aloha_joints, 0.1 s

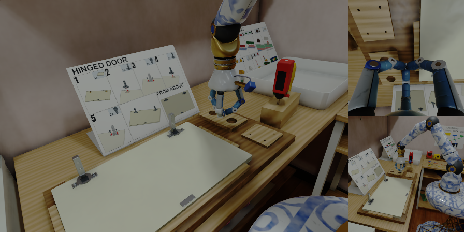R joints 28 35 3 100 -3 45 -76, 487 -211 98, -1 -1 -100, 61 80 -1, 6, tips 0 -11 132, 9 6 132, -10 6 132. Torso joints 516. Base. Camera 136 256 416, 69 -54 -48, -65 -76 -9
[0.492, 0.605, 0.051, 1.751, -0.055, 0.789, -1.332, 0.04, 0.000, -0.011, 0.132, 0.009, 0.006, 0.132, -0.010, 0.006, 0.132, 0.516, 0.000, 0.000, 0.000]

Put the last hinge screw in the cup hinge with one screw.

[0.405, 0.681, 0.056, 1.657, -0.059, 0.802, -1.243, 0.02, 0.000, -0.010, 0.132, 0.008, 0.005, 0.131, -0.008, 0.005, 0.131, 0.516, 0.000, 0.000, 0.000]
